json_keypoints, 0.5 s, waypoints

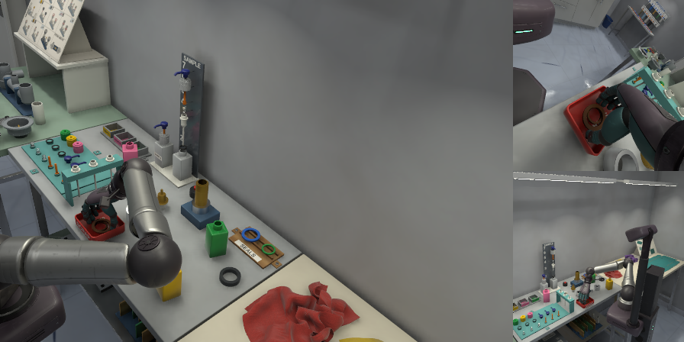R 378 88 25, 0 0 -100, -29 96 0, 60, tips 15 9 124, 21 84 126, 4 84 126, -12 84 121, -28 86 109. Base. Camera -160 -702 857, 72 41 -55, 56 -82 13
{"arm": {"points": [377.7, 87.4, 145.3, 389.3, 49.3, 25.2, 366.3, 125.8, 25.3], "thumb": [14.9, 9.4, 124.3], "index": [20.7, 84.2, 125.6], "middle": [4.3, 84.2, 125.9], "ring": [-12.3, 83.8, 121.4], "little": [-27.9, 86.4, 109.5]}, "base": [0.0, 0.0, 0.000]}

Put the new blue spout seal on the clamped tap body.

{"arm": {"points": [413.5, 40.1, 236.7, 407.3, -3.4, 116.7, 419.7, 83.6, 116.7], "thumb": [14.9, 5.3, 124.3], "index": [20.7, 88.2, 125.6], "middle": [4.2, 88.3, 124.9], "ring": [-12.3, 88.8, 121.4], "little": [-27.0, 89.9, 108.9]}}
